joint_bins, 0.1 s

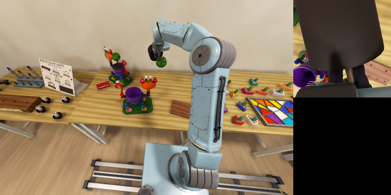R joints -1 35 32 69 -47 70 -8, 680 188 343, 38 5 -92, 36 -93 10, 14. Torso joints 512. Base. Camera 16 192 694, 63 6 -78, 10 -100 0

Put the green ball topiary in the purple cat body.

124 125 126 133 121 128 123 32 128 128 128 128
